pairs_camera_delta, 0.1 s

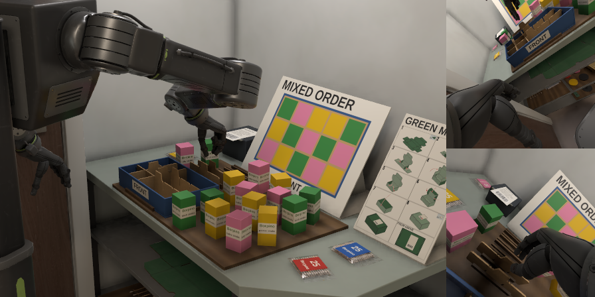R -34 8 1733, -1 94 33, 81 -19 55, 15, tips 12 25 105, 20 53 105, 5 52 105, -9 33 56, -18 33 49. L -436 100 1614, -5 96 26, -67 16 -72, 81, tips 13 10 103, 18 -89 104, 3 -90 105, -11 -90 102, -24 -88 86. Base. Camera 678, 0 -94 -33

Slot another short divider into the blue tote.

R: position x=+5 y=+12 z=+7 rotation rx=-0.1 ry=+1.6 rz=+0.4 grip=-1 thumb thumb_x=+0 thumb_y=+0 thumb_z=+0 index index_x=+0 index_y=-1 index_z=+0 middle middle_x=+0 middle_y=+0 middle_z=+0 ring ring_x=+0 ring_y=+0 ring_z=+0 little little_x=+0 little_y=+0 little_z=+0 | L: rotation rx=+0.0 ry=+0.0 rz=-0.1 | base forward=+0 left=+0 turn_left=+0.0
